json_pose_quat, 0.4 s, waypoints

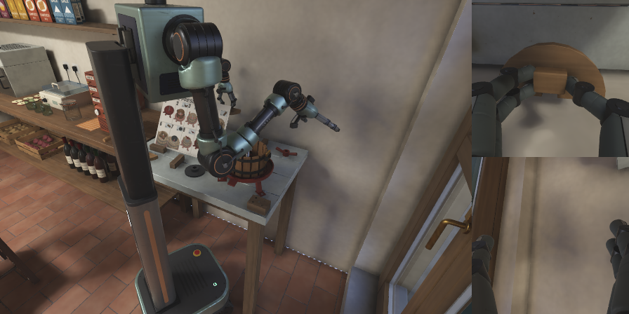R 555 -262 325, 78 -5 -62, 0 100 -8, 126, tips 0 -75 146, 12 74 147, -12 74 147. L 508 370 190, 12 -1 -99, -45 89 -7, 30, tips 0 23 145, 12 -24 146, -12 -24 146. Base. Camera -204 -856 730, 45 72 -53, 85 -53 2
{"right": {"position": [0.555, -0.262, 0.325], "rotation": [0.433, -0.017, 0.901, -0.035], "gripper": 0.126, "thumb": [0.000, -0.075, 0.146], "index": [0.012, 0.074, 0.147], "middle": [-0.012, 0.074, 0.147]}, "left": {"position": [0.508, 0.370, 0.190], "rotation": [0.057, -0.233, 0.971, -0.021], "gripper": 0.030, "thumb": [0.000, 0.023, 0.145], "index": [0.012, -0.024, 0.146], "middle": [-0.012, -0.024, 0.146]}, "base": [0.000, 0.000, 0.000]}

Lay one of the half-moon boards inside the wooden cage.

{"right": {"position": [0.555, -0.263, 0.324]}, "left": {"position": [0.557, 0.244, 0.250], "rotation": [0.060, -0.244, 0.968, -0.027], "gripper": 0.015, "thumb": [0.000, 0.002, 0.136], "index": [0.012, -0.005, 0.140], "middle": [-0.012, -0.005, 0.141]}}
